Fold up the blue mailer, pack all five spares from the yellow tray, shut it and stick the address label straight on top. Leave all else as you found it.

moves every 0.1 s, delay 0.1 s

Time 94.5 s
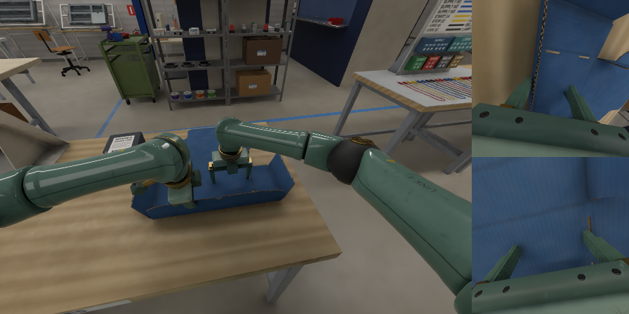C543 R495626355498600509599500517110e558564314 L467609328500594535485466593062e400561282 E489542

L500500500
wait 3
L500500501
hold
hold
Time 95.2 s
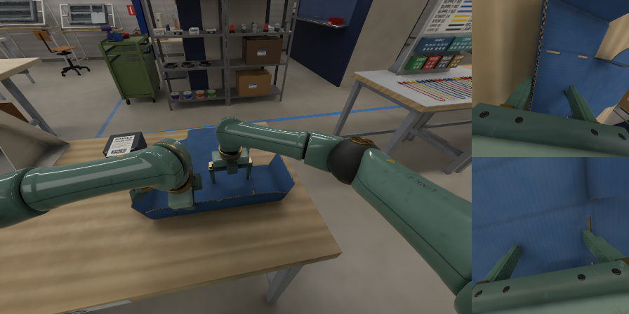C543 R495626355498600509599500517110e558564314 L467609327499593537485463592062e400561282 E489542

R501481499 L501482492
R501455498500500500497 L501465484500500502496
R503440496502505501500 L492463478499498507500
R508444491503511501490 L480473476497496512495
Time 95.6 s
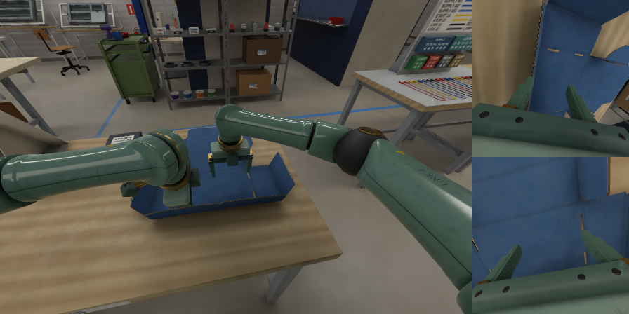C543 R495614354498600509599500516107e560559315 L467599322497593537485463592058e400554282 E489542

R515462485506521501500 L467491475495494519500
R521482478509531502490 L459509476494492523492e504474502
R524493475510535503500 L461522482495493520500e502493501
R525497475510535503490 L467527490497495514500
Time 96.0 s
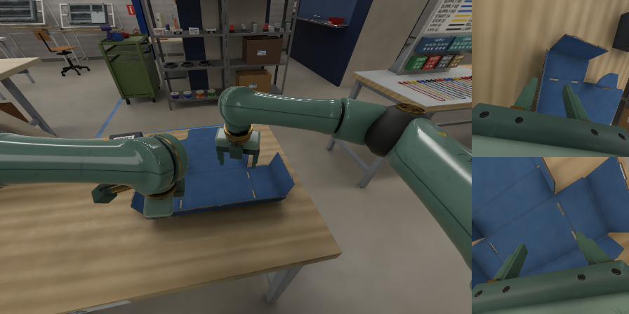C543 R502600347501598521598503480087e570548316 L453598313469590530486464592045e399540283 E489542

R525499474510536502500 L479519495498497508500
R525499474510536502490
R526499473510536502500 L500500499
R527499473510536502490
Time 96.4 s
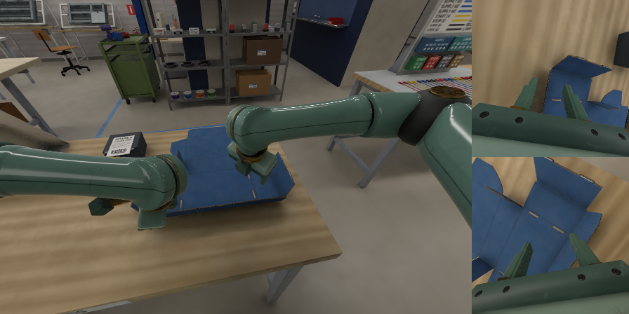C543 R513600336511594533574514434067e578540314 L446605311459587527486465593045e399542283 E489542

R526499473510536503500
R526502474510535502488
R527511480509532502500
R526518488507526501500
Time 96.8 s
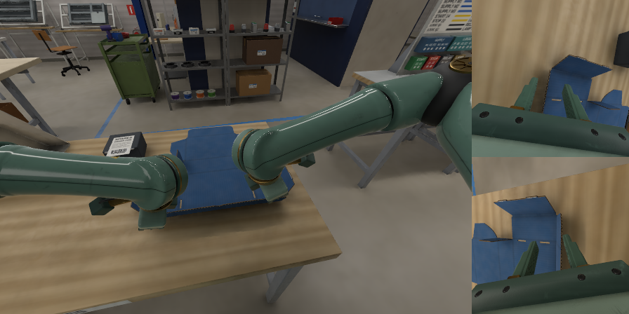C543 R524601325526589538531529410045e578530313 L446605311459587526486465593045e399542283 E489542

R517513494504515501500
R506504497
R501500499
hold
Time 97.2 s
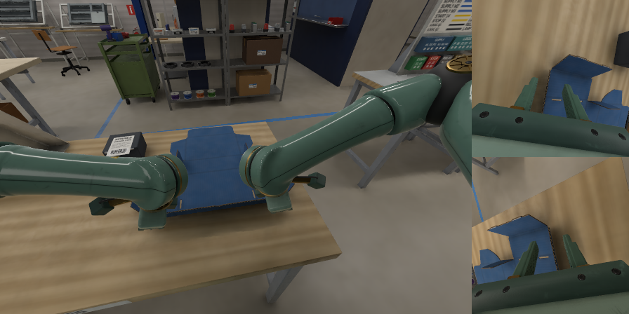C543 R530606323532587537513535407045e578529313 L446605311459587526486465593045e399542283 E489542

hold
hold
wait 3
R505509503500499500490 L495509499500499500489
R510519507500499499473 L490518499500498500473
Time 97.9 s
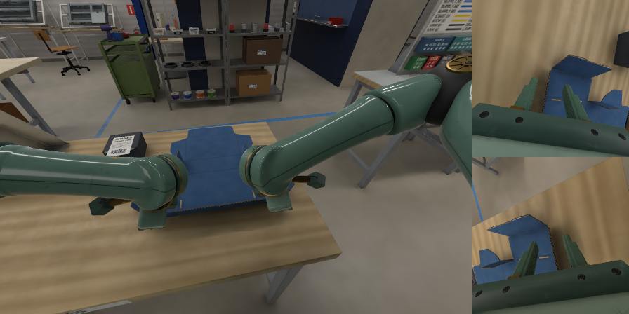C543 R530606323532587537513534407045e578529313 L446605311459587526486465593045e399542283 E489542

R511524509 L489522502
R509522509500499500482 L490521504500500500460
R506512505 L494512502500500500460
L498503500500500500460
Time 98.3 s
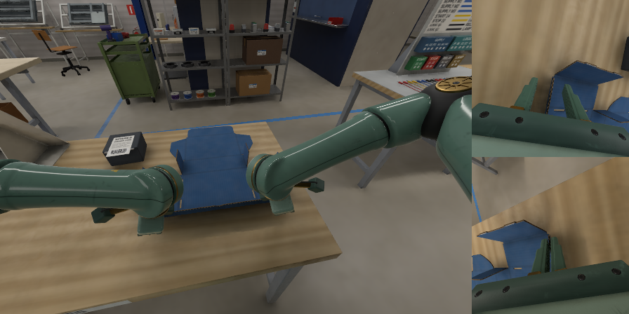C543 R534614327532587537515534407003e582537313 L441614312458587525485466593045e396549281 E489542

R502505500 L500500501500500500476
hold
hold
R501505500499497499500 L501500501499503501500
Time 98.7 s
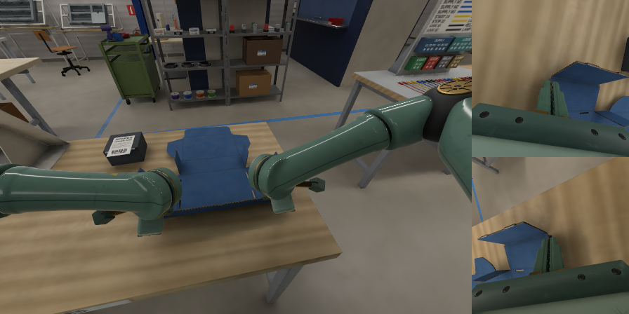C543 R535614328532587538515535408002e583537313 L441614312458587526485465592002e396550281 E489542

R499501509500484494500 L501496510498516505500
R495497518500470489500 L501492520496529510500
R491494522502463486500 L504490525497535512500e497513496
R487492520503461486500 L507491524497537511500e494516493
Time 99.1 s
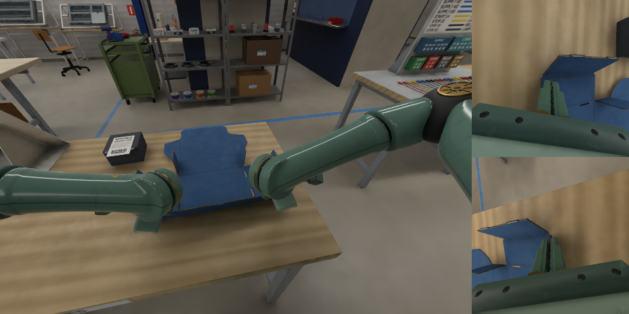C543 R534614331530585544536533413005e583538313 L440613316457583534510467594002e396551281 E489542

R482492517501460487500 L510493522496537509500e494513493
R479494515498460487500 L514494521494536508500
R476496513496460489500 L518496520492536507500
R475499510495460490500 L519498519491536506500
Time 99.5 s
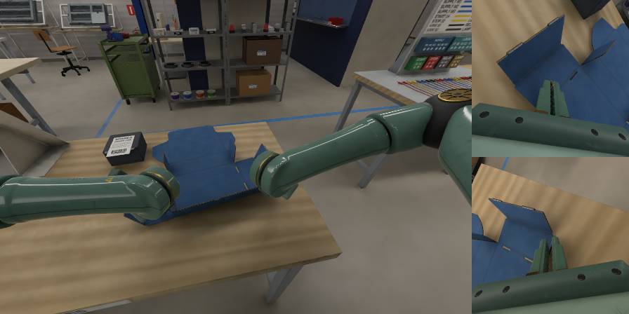C543 R528611340519580557582519445007e585540312 L443610326465579551564481574003e394556279 E489542

R473501505497459491500 L521499515494536506500
R475503503499461492500 L522498511497535505500
R485499500501475496500 L514498505499522503500
L506498500500508500500
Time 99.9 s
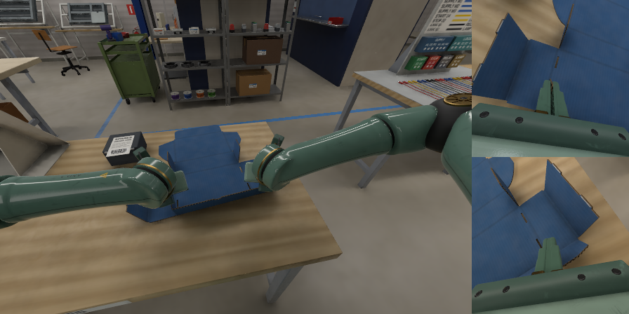C543 R518611343499582558600503499000e587542311 L451610332484581556595497531002e393558277 E489542

hold
hold
R500500500500500500500
R500499499500501500522
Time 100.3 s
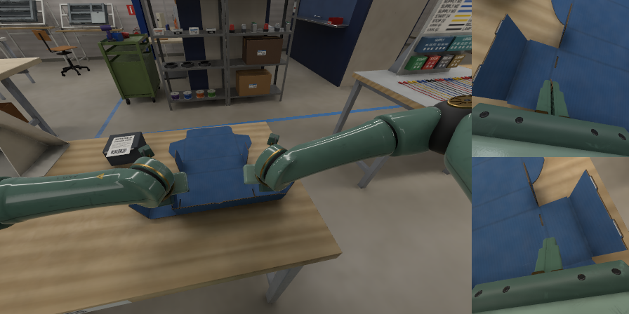C543 R517611343494581558600502507000e588542311 L453609333488581557597498524002e392558277 E489542

R505492491501511503500
R511483481502525508528
R514481477503533511500
R514484478502535511505
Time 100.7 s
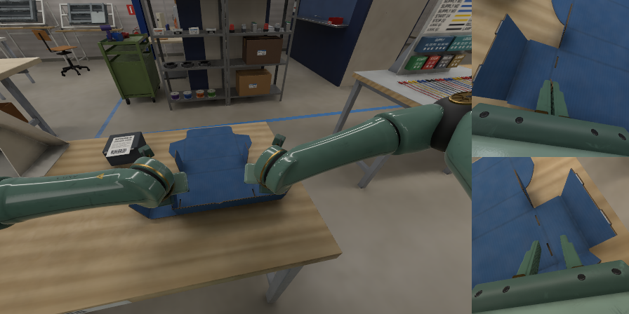C543 R519607339500580560599508489037e588540311 L453609333488581557597498524002e392558277 E489542

R513491481500536510500
R511497486499536510500
R510501488499536511500
R510503489498536511503
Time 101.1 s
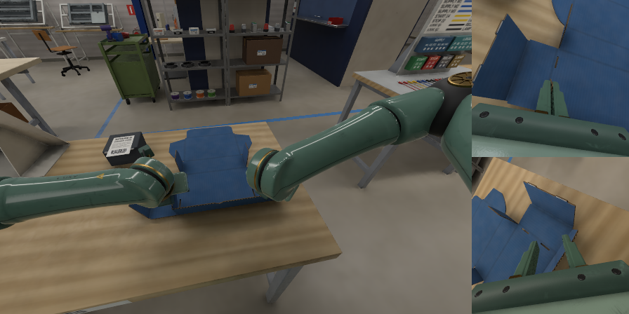C543 R524603332516580557581522446042e582533313 L453609333488581557597498525002e392558277 E489542

R510504489498536511500
R509505490498535511500
R505504493498524507500
R502501497499510503500
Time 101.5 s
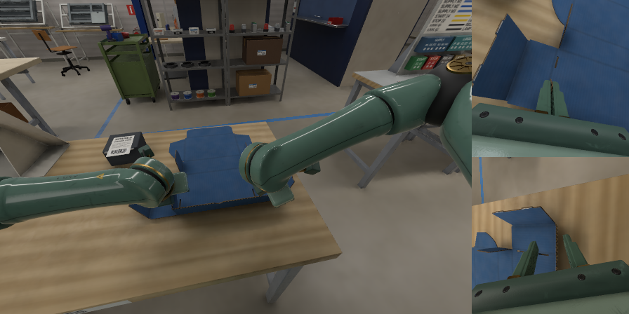C543 R529605327530586540530531410045e579529313 L453609333488581557597498525002e392558277 E489542

hold
hold
R504509502499502500490
R508519504499504501473
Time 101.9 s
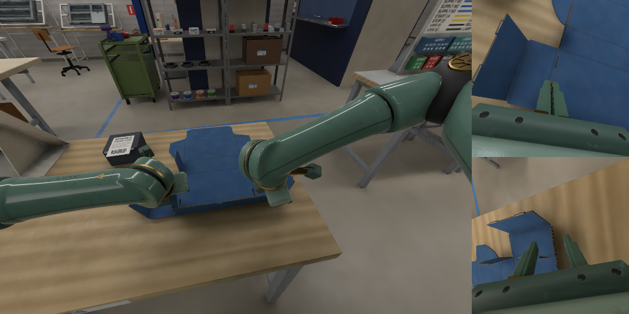C543 R530605326531588537521531407045e578529313 L453609333488581557597498525002e392558277 E489542

R509523507500503501500
R508521507500501500482
R505512504
R502504502500498499500
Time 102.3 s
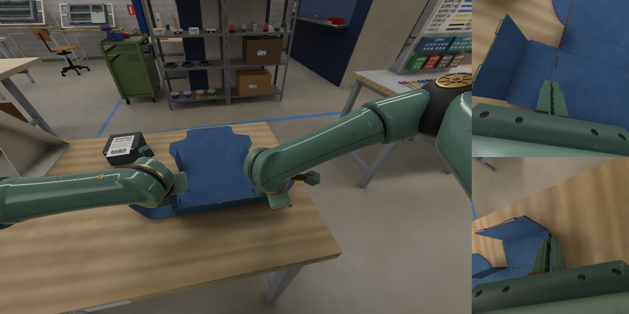C543 R533614329532588535517531406003e581535313 L453610333487581557597498525002e392558277 E489542

R500499507500487495500
R497496513500475491500
R495495516500469489500
R493495515499468489500
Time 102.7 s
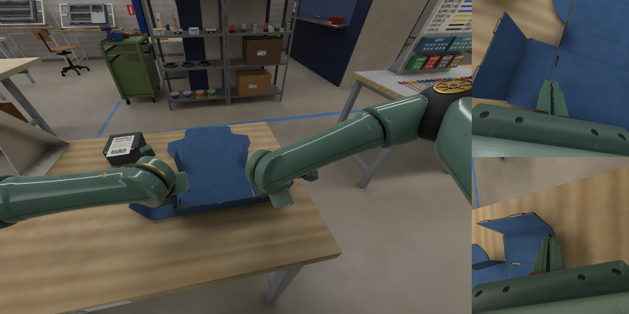C543 R532615332530587540530531410002e582537313 L453610333486582556597498526002e393558277 E489542

R490496513499468489500
R488496512499467489500
R487497511498467489500
R486498509498467490500
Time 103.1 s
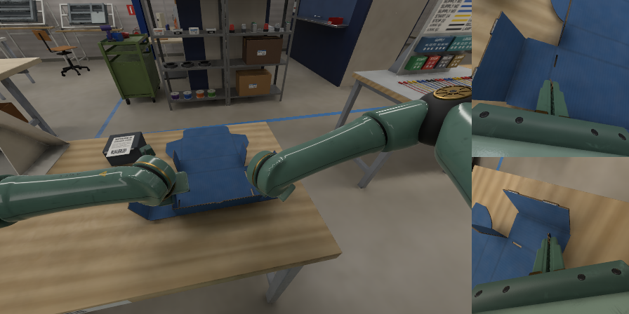C543 R527612339520581555577522440003e583539313 L453610333486582555597499526002e393558277 E489542

R485499506498467490500
R483499504498467490500
R483500502497467490500
R482501499497466489500 L502497500503504500500
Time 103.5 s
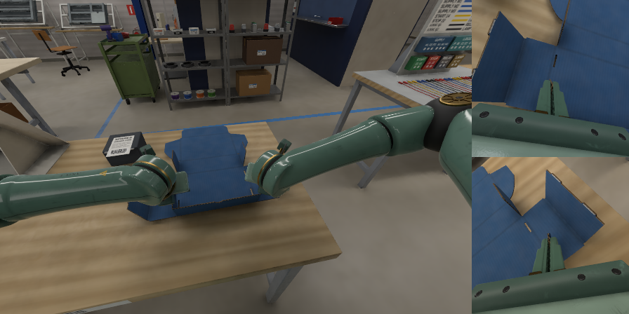C543 R520611343503579561598510483003e586542312 L452610333486583555597499526002e393557277 E489542

R482502497498465489500 L510497501502518503500
R482503494499464489500 L519497501502533506500
R482504491500463489500 L522498499502539507500
R483505489500463489500e502492499 L522498496501539506500
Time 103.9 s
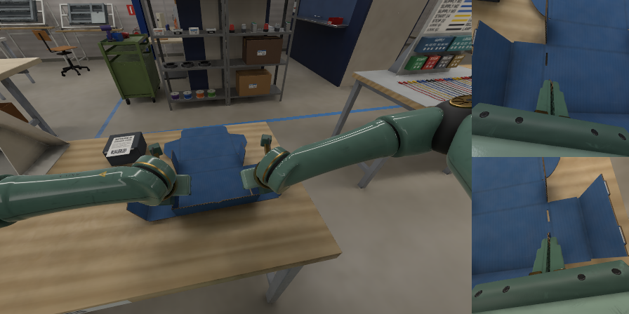C543 R512611342483580558594496534003e589542310 L456610333494583556600506502003e393557277 E489542

R486506487500462489500 L521498493500540505500
R488507485500462489500 L520499490500540505500
R491507483501462489500 L518500487499540505500
R493508481501462489500 L515500484498540505500
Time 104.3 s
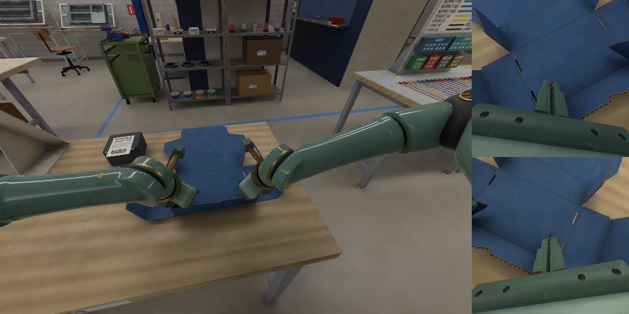C543 R504612337466582545561483577002e590539310 L466611331513584552584519449003e392556277 E489542

R496508481501462489500 L512500482498539505500
R499508482501465490500 L509500482498536504500
R502506489501478494500 L504499487498524502500
R503505496501493498500 L501497494499509499500
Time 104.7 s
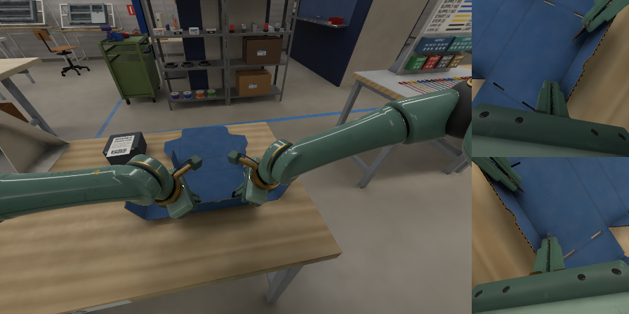C543 R501613329459587526511477597003e589533310 L471613325527588539544525414004e390554276 E489542

R504503507500510502500 L497496503499491495500
R505501515499525506500 L492494510500476491500
R508500521500534507500 L487495512500469490500
R511500522500537507500 L483495512500467490500
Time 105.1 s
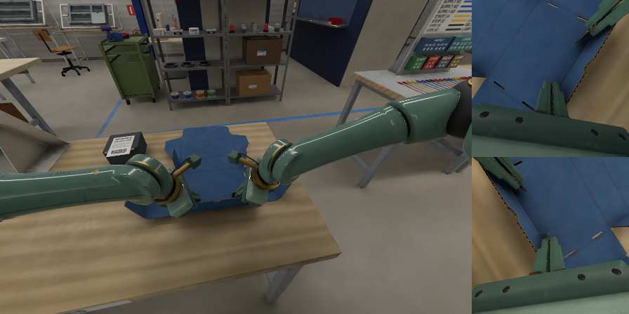C543 R501613329458587527517479596003e589534310 L471612326526587542551525417002e390555276 E489542

R514500518500536508500 L481494511500466490500
R516500516501536508500 L480495508500466490500
R518500514501535508500 L480496505500466490500
R519500513501535507500 L479497503499465490500
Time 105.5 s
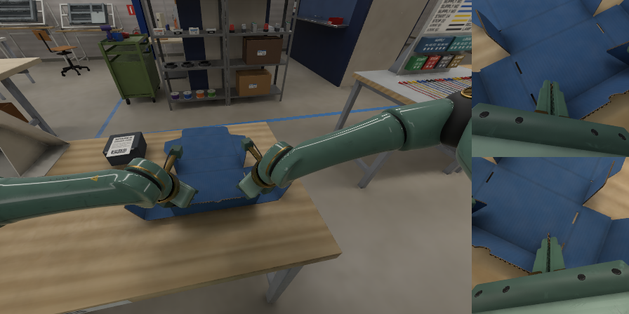C543 R506612338470583546572488569003e590538310 L463610332511582557591515461003e390557276 E489542

R520500511501535507500 L479498501499465490500
R519500508502533506522 L481498498500468490522
R513500505503521503500 L488499497499480493500
L496499498
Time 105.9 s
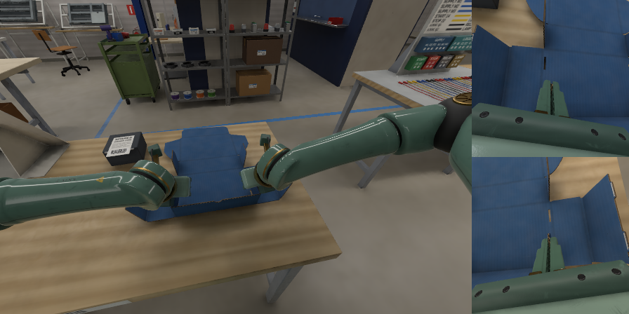C543 R514611342487582555597500524004e589541311 L454609333491580560599503512014e392558277 E489542

hold
hold
R500499499
hold
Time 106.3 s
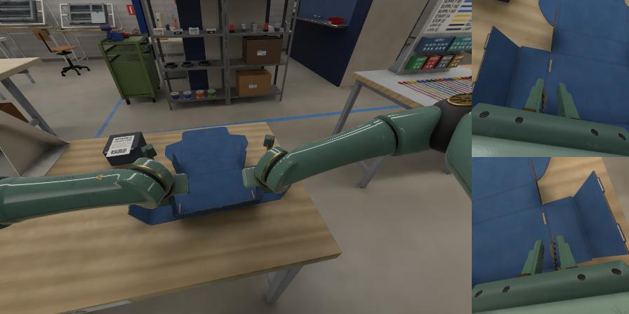C543 R515612343490581558598500518025e588541311 L453609333490581558599500517025e392557277 E489542

hold
R508480493496499502503 L495481488497500497503
R518463489490498503510 L487465480493501493510
R530468503482496506500 L471469486487502487500
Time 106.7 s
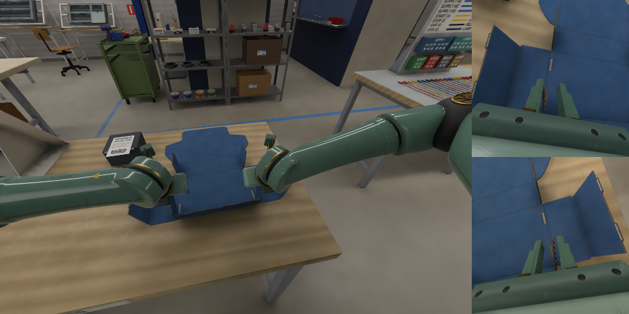C543 R516608341489582556598501518025e591539309 L453606331491582556598499517028e390555275 E489542

R537482523475495509507 L455484499481502481507
R540488535473494511500 L447490508479502477500
R538491537474494511503 L447493511480502477503
R528505535480495509500 L458507515485502482500
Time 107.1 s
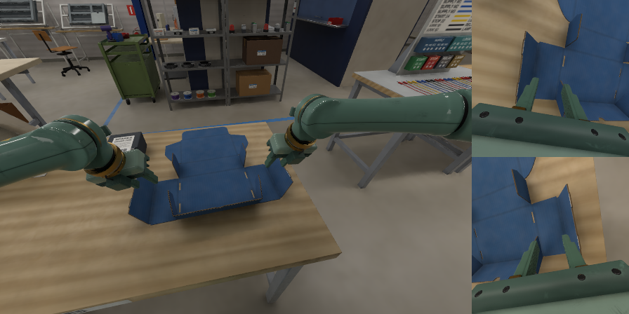C543 R531599349476594526596519522042e607535300 L435597329515593534596478517042e375550260 E489542

R516521532486496507500 L470522519490501488500
R508519521 L484519514
R502507507499499501500 L495507504499500499500
hold
